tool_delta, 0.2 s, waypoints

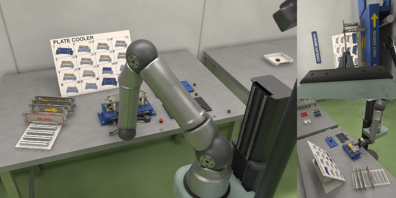R -88 751 1077, -6 1 100, 0 100 -1, 2. Camera 856, 1 57 82, 100 -2 0

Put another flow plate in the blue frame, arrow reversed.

R500505500495500499498
